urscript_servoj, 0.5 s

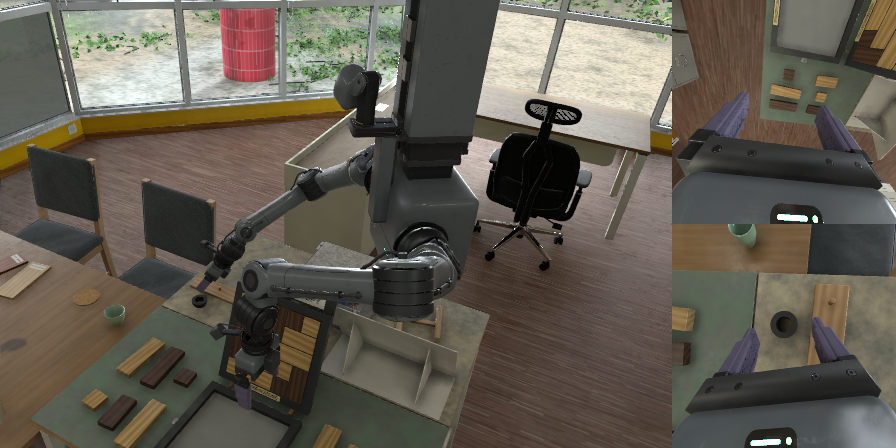R joints 37 48 -66 65 -21 -31 -82, 594 -458 113, 53 -20 -83, -36 -93 0, 74. L joints -37 129 32 117 -65 22 -72, 429 346 472, 0 0 -100, -60 -80 0, 94. Torso joints 692. Base. Camera 446 1136 1413, -17 -82 -55, -98 17 5
servoj([0.6456, 0.8363, -1.1436, 1.1294, -0.3751, -0.5373, -1.4335]) # right
rq_move(55) # right
servoj([-0.6424, 2.2570, 0.5640, 2.0441, -1.1401, 0.3798, -1.2576]) # left
rq_move(0) # left
set_torso([0.692])
set_base([0.000, 0.000, 0.0000])

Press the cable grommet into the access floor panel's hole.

servoj([0.6868, 0.6384, -1.2061, 0.7554, -0.2288, -0.3704, -1.5580]) # right
servoj([-0.6429, 2.2565, 0.5643, 2.0436, -1.1391, 0.3806, -1.2578]) # left
